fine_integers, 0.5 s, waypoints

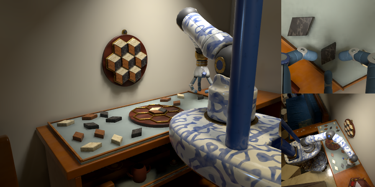R 492 -367 45, 0 1 -100, 95 33 0, 47, tips 0 -32 133, 27 16 132, -27 16 133. Base. Camera -343 622 374, 79 -55 -25, -58 -82 -3
49197,-36669,4521,-18198,-25524,-30,4716,0,-3194,13272,2719,1580,13243,-2702,1593,13303,0,0,0

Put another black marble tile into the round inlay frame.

49312,-36671,1283,-18231,-25539,-21,4738,0,-3220,13274,2661,1579,13240,-2637,1587,13298,6,-3,1
